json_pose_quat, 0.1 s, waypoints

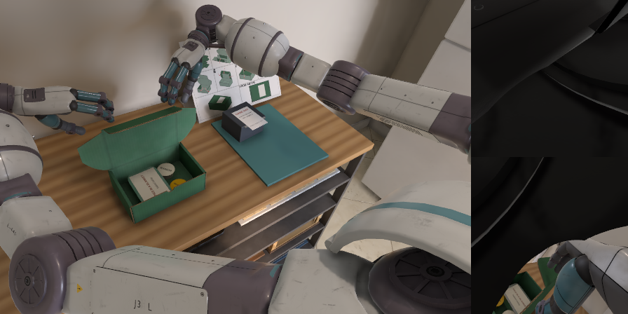R 752 87 1115, -22 45 -86, -45 74 50, 72, tips 21 12 153, 30 105 154, 6 104 154. L 746 326 1120, 8 -61 -79, 42 74 -53, 72, tips 21 -12 153, 30 -105 154, 6 -104 154. Base. Camera 64 425 1650, 54 -46 -71, -57 -82 9
{"right": {"position": [0.752, 0.087, 1.115], "rotation": [0.048, 0.256, -0.930, -0.257], "gripper": 0.072, "thumb": [0.021, 0.012, 0.153], "index": [0.030, 0.105, 0.154], "middle": [0.006, 0.104, 0.154]}, "left": {"position": [0.746, 0.326, 1.120], "rotation": [0.107, 0.189, 0.926, -0.310], "gripper": 0.072, "thumb": [0.021, -0.012, 0.153], "index": [0.030, -0.105, 0.154], "middle": [0.006, -0.104, 0.154]}, "base": [0.000, 0.000, 0.000]}

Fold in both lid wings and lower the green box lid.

{"right": {"position": [0.751, 0.089, 1.098], "rotation": [0.031, 0.235, -0.943, -0.235], "thumb": [0.022, 0.012, 0.153], "index": [0.030, 0.105, 0.155]}, "left": {"position": [0.744, 0.324, 1.104], "rotation": [0.119, 0.174, 0.936, -0.283], "thumb": [0.021, -0.013, 0.153], "middle": [0.006, -0.103, 0.155]}}
